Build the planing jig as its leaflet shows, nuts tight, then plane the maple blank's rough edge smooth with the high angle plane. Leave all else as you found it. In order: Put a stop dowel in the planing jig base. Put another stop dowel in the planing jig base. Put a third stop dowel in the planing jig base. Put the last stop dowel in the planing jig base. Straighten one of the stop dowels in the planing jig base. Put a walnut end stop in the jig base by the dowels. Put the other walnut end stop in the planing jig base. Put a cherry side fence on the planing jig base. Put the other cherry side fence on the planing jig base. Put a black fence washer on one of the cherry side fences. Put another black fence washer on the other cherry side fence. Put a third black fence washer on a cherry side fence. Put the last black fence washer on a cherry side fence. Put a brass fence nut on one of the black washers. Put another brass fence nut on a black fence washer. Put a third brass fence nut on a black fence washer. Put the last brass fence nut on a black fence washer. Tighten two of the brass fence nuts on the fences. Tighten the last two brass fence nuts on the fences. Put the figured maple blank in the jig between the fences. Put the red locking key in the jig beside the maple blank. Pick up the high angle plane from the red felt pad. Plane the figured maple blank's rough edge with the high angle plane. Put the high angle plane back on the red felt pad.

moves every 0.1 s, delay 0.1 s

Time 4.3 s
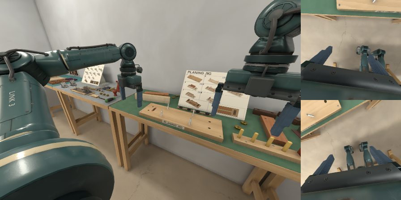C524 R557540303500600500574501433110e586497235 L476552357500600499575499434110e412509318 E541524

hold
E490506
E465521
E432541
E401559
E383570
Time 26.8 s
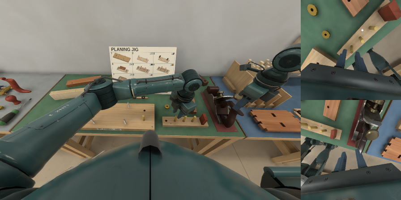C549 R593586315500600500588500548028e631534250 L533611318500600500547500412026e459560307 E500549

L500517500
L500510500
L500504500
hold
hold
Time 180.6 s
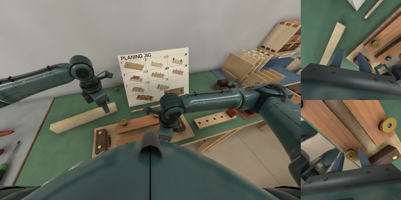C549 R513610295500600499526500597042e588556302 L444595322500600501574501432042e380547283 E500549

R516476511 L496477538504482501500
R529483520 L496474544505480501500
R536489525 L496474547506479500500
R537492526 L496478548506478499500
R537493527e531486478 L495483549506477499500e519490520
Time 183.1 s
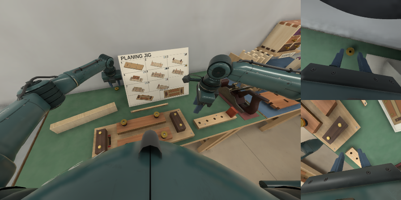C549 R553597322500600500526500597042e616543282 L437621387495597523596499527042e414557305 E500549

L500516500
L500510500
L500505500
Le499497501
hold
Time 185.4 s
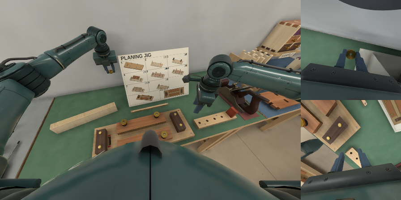C549 R553597322500600500526500597042e616543282 L438584386495597523597499526027e408539306 E500549

L516476470497519501500
L522493458496526501500
L524508453495529501500
L525517452495530501500e481509488
L526520452496531500500
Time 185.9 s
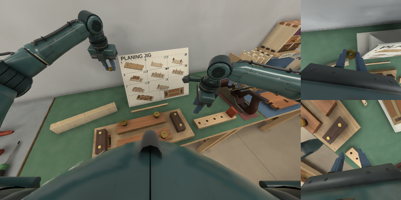C549 R553597322500600500526500597042e616543282 L448577366502598518599501483027e398541300 E500549

L526520452497530499500
L526520453497530499500
L525520452498530499500
L525520452499530498500
L526520452499530497500
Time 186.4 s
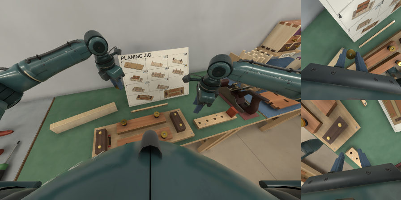C549 R553597322500600500526500597042e616543282 L461587340511599511574499433027e392547294 E500549

L526519453500530497500
L526519453500530497500e499509497
L525518453501530497500
L525518453502529497500
L522516458502526496500
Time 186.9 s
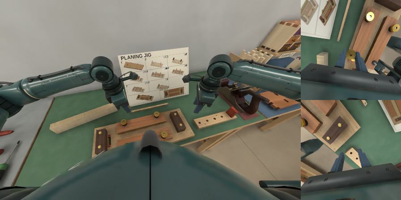C549 R553597322500600500526500597042e616543282 L475597313521598503526498403027e392553293 E500549

L518513467501521496500
L510507481501512498500
L504502493
hold
hold
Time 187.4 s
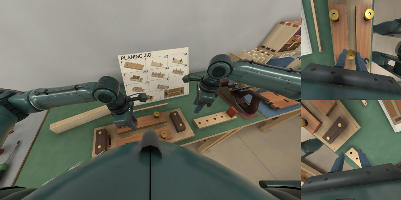C549 R553597322500600500526500597042e616543282 L481601301526597500501499400027e393557293 E500549

hold
hold
B498498505
B494493518
B488486536
B483480550
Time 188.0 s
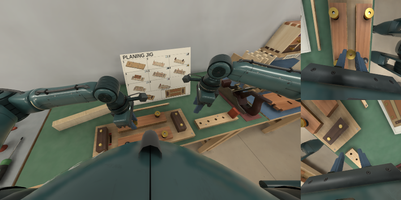C549 R553597322500600500526500597042e617543282 L481601301526597500501499400027e393557293 E500549

B481476559
B481476558
B483479551
B488485537
B494493519
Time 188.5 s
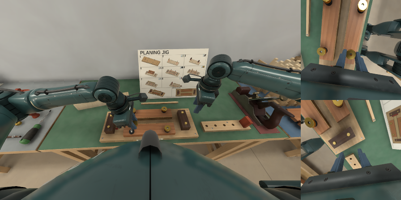C549 R553597322500600500526500597042e616543282 L481601302526597500501500400027e393557293 E500549

hold
hold
hold
hold
L497506499
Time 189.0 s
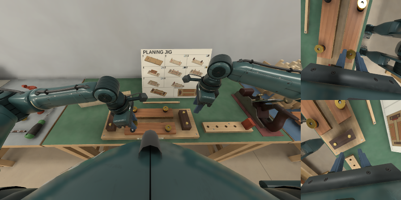C549 R553597322500600500526500597042e616543282 L481601302526597500501499400027e393557293 E500549

L493512499
L492515498
L493514498499499501500
L496512499
L498509500500500500500
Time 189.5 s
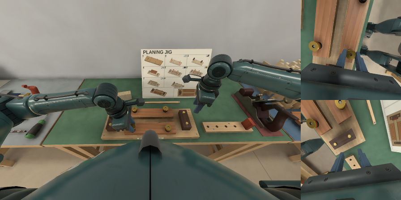C549 R553597322500600500526500597042e616543282 L478608301525597499502499400027e390559290 E500549

L500509500
L501510500
hold
hold
hold
L501503500500500500515
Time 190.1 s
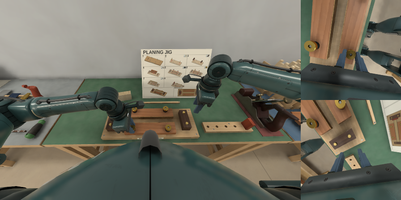C549 R553597322500600500526500597042e616543282 L478611301525597499502499400027e390560289 E500549

hold
hold
hold
hold
hold
R492502495500485500503 L500485501499497500500
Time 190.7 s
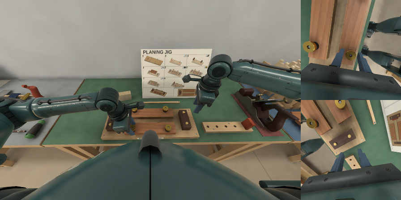C549 R553597322500600500526500597042e616543282 L478611301525597499502499400042e390561289 E500549

R483504490500469500500 L500473503498491501503
R478506488500461500500 L500478509496479503500
R478506487500459500500 L499491515493466504500
R478506487500459500500 L499499518492460504500
R477506487500459500500e488500513 L499501518492459504500
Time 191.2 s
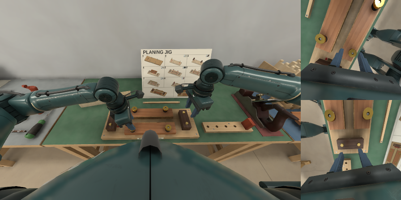C549 R543599317500600500466500594045e611545287 L478603306520598500539492408045e394558293 E500549

R477506487500458500500 L499501518493459504500
R478506487501458500500 L499501518494459504500e510499508
R478506487500459500500 L499501518495459504500
R477506487500459500500 L499501518496459504500
R477506487500459500500 L499501518497459504500
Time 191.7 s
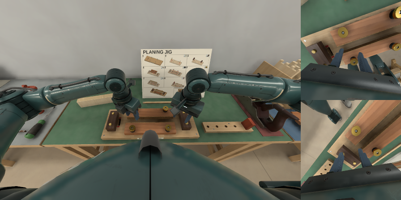C549 R530602310500600500409500543045e603546295 L477604316512599500592489463045e399559297 E500549

R478506487500458500500 L499501517497458505500
R480505489500462500500e484499512 L500501517498458504500
R483504490500468500500 L500501518499459504500
R489502494500480500500 L499501517500462504500
R495501497500491501500 L499500514500466503500
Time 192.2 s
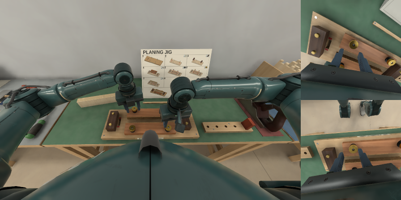C549 R520605303501600500403501475045e594547301 L477605325503600500592497539045e406561300 E500549

L499500509500478502500
L500500504500490501500e502497502
hold
hold
hold
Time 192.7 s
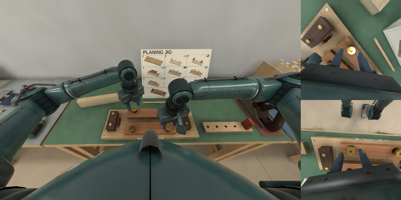C549 R519606303500600500404500471045e594547301 L477605329500600500578500563045e408560301 E500549

R500511500 L500511501499500499500
R500520501499500499500 L500521502499500498500
R500519501 L500520502
R500512501500504500460 L500513501500504500460
R500506500501524500460 L501506500500524500460
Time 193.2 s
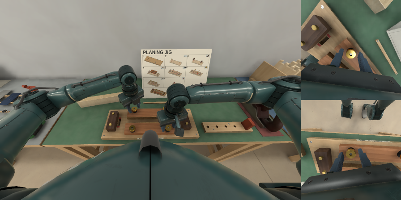C549 R519612303501600499404501472045e594551300 L477612329502600499578499562044e408564300 E500549

R500502500500545500460 L501501500500545500460
R499500500500555500500 L500499500500555500500
R499500500500557500500 L500499500500557500500
R499499500500557500500 L500499500500558500500e497489503
R499499500500558500500 L500499500500558499500
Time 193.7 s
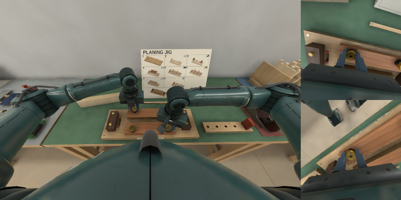C549 R519613303500600499417501556029e594557299 L477613329501600499598498480027e407560301 E500549

R499499500500557500500e499507498 L500499500500557500500
R499499500500557500500 L500499500500558500500
R499499500500556500500 L500499501500557499500
R499499501500557500500 L500499501500557500500
R499499501500557500500 L500499501500557500500e498490502
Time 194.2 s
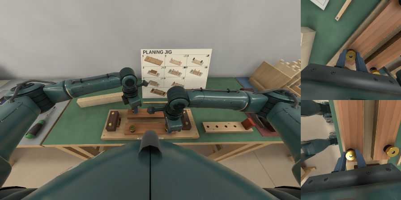C549 R519613303500600500508500600029e594562297 L477613329502600499529498404027e406556302 E500549

R499499501500558500500 L500499501500557500500
R499499501500558500500 L500499501500557500500
R499499501500558500500 L500499501500558500500
R499499501500557500500 L500499501500558500500
R499499501500557500500 L500499501500558500500
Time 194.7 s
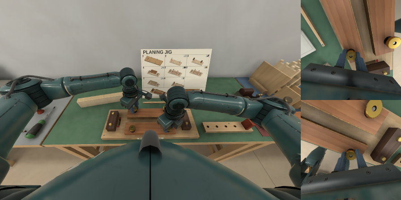C549 R519613303501600499592500540029e593569294 L477613329501600499430500429027e406552303 E500549

R499499501500558500500e499501500 L500499501500557500500e499491502
R499499501500557500500e500497502 L500499501500556500500
R499499501500558500500e500498501 L500498501500557500500
R499499501500557500500e499499501 L500498501500557500500
R500499501500557500500 L500498501500558500500
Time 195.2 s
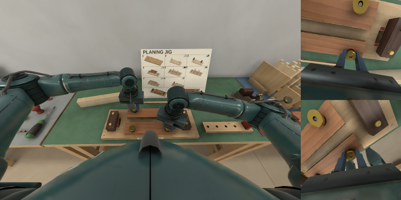C549 R519613303500600499579499438029e593570294 L477613329502600499404502527027e406548304 E500549

R500498501500553500500 L500498501500553500500
R500498501500533500500 L500498501500533500500
R500498501500512500500 L500498501500512500500
hold
hold
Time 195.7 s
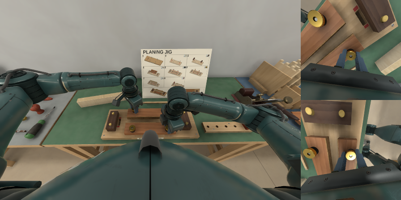C549 R519613303500600499528499404029e592573292 L477613329502600499438502578027e406548304 E500549

R500498501500476500510 L500498501500476500511
R500498501500452500500e502485507 L500498501500452500500
R500499500500443499500 L500498501500443500500
R500501500500442500500 L500501499500442500500e500505499
R500501500500442500500 L500501499500442500500
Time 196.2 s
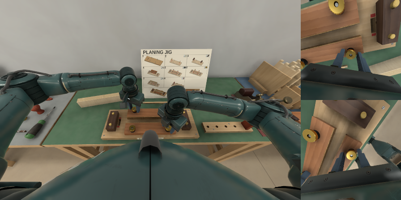C549 R519613303501600500582499442039e593567295 L477613329502600499403502523038e406550303 E500549

R500500500500443500500 L500500500500443500500
R500500499500443500500 L500500500499443500500e500505499
R500500499500443500500 L500501500499443500500
R501500500500443500500e501485505 L500500500500443500500
R500500500500443500500 L500500500500443500500
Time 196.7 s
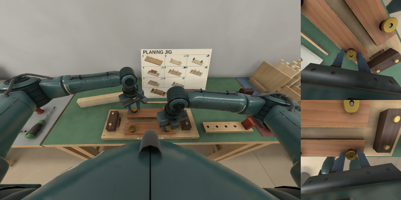C549 R519613303500600500590500544039e594561297 L477613329502600499433500426038e406553303 E500549

R500500500499443500500 L500500499500442500500e500504499
R500500500500443500500 L500500500500443500500
R500499500500442500500 L500500500500443500500
R500499500500442500500 L500501500500442500500
R500500500500443500500 L500500500500442500500
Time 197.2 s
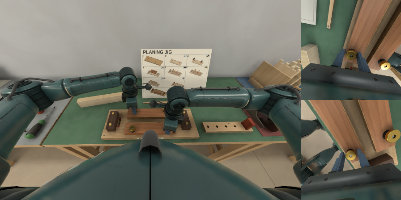C549 R519613303500600500505500600039e594555299 L477613329502600499533499406038e406556302 E500549

R500500500500442500500e499488504 L500500500499442500500e501505499
R500500499500443500500 L500500500499444500500
R500500500500443500500 L500500500500443500500
R500500500500442500500 L501500499500442500500
R500500500500443500500 L500500500500443500500
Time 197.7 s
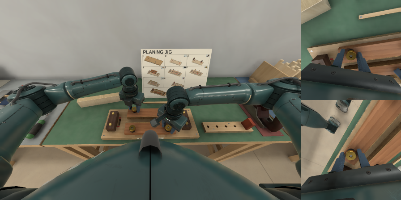C549 R519613303501600500414501552039e593550301 L477613329502600499599498485038e407561301 E500549

R500500500500443500500e499489502 L500500500500443500500e501507498
R500500500500451501461 L500500500500451500462
R500500500500491500500 L500500500500491500500
R500500500500533500500 L500500500500533500500
R500500500500553500500 L500499500500553500500
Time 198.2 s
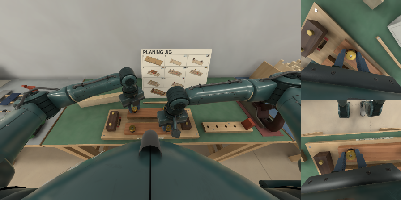C549 R519613303501600500400501496027e593548301 L477613329502600499591499541029e407562300 E500549

R500500500500557500500 L500499500500556500500
R499500500500558500500 L500499501500558500500e497488503
R499500500500558500500 L500499501500558500500
R499499500500558500500e500505499 L500499501501558500500
R499499500500557500500 L500499501500557499500
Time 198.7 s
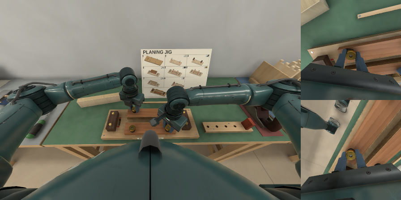C549 R519613303501600500448501585027e594553300 L477613329501600499580498441029e407557302 E500549

R499499500500556500500 L500499501500556500500
R499499500500557500500 L500499501501557500500
R499499500500558500500 L500499501500558499500e499490502
R499499500500557500500 L500499501500557500500
R499499501500558500500 L500499501501557500500
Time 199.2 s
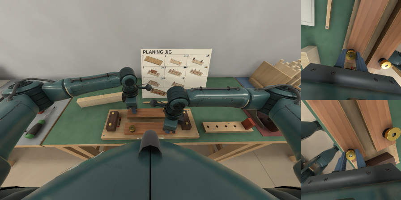C549 R519613303501600500549500587027e594558298 L477613329502600498487499401029e406554303 E500549

R499499501500557500500 L500499501501557500500
R499499501500557500500 L500499501501558500500
R499499501500558500500 L500499501500558499500
R499499501500557500500e498509497 L500499501500557499500e499492502
R499499501500558500500 L500499501501558499500
